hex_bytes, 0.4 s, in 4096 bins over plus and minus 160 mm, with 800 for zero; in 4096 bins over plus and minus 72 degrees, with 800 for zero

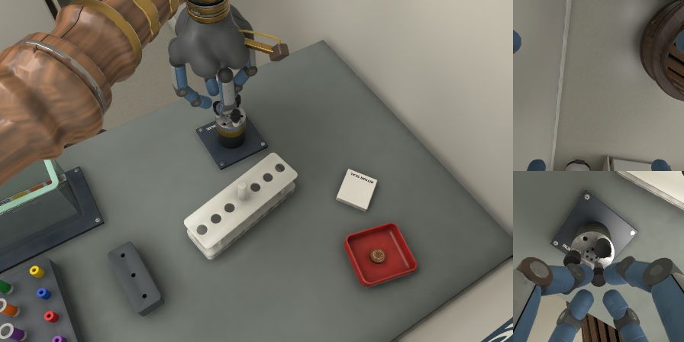R -58 554 476, 1 100 0, -92 0 -39, 22, tips 0 -21 179, 21 0 178, 0 21 178, -21 0 179. L -165 578 964, 0 100 0, -6 0 -100, 195, tips 0 110 179, 110 0 179, 0 -110 179, -110 0 179. Base. Camera 688, 2 86 50, 100 -2 0

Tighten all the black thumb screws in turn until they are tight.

8007FE8707FE7FC4FCE2E800800800800800800800800800800800800800800800800800800000800800800800800800800800800800800800800800800
